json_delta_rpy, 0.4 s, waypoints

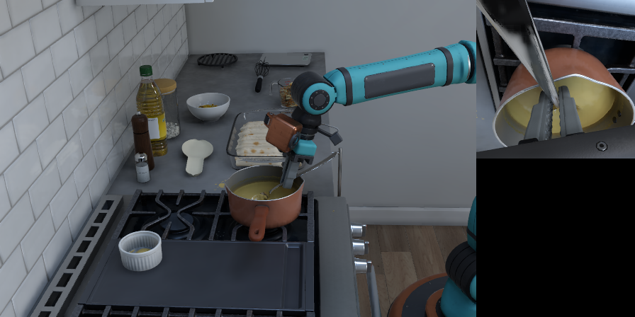R 588 187 112, 27 10 -96, -34 94 0, 10. Camera 532 1488 811, 12 -89 -44, -99 -10 -5

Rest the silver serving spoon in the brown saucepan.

{"arm": {"position": {"x": 0.0, "y": 0.5, "z": 0.3}, "grip": 0.33}}
